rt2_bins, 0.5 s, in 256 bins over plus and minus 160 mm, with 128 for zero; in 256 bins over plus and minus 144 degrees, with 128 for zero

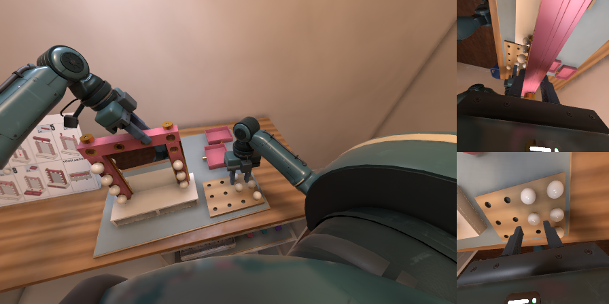R 394 -303 89, -5 11 -99, -33 -94 -9, 43. L 541 -83 298, -12 -42 -90, 95 -31 2, 31. Base. Head -35 44. Camera 95 -47 605, 59 -41 -69, -57 -82 0

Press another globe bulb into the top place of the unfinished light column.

0 128 128 103 128 128 128 156 128 128 128 128 128 128 255 128 128 128 128 128
